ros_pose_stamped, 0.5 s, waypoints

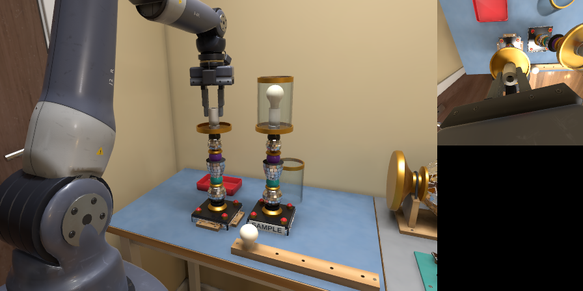R 530 14 327, 0 0 -100, 29 -96 0, 29. Base. Camera -122 -348 458, 84 45 -29, 46 -89 -4
pose: {position: {x: 0.5296, y: 0.0136, z: 0.3274}, orientation: {x: -0.989, y: -0.145, z: 0.001, w: 0.000}}
gripper: {position: 0.0287}
base: {forward: 0.0000, left: 0.0000, turn_left: 0.000}

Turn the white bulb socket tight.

pose: {position: {x: 0.5296, y: 0.0138, z: 0.3270}, orientation: {x: -0.990, y: -0.142, z: -0.004, w: -0.003}}
gripper: {position: 0.0437}
base: {forward: -0.0002, left: 0.0001, turn_left: 0.000}
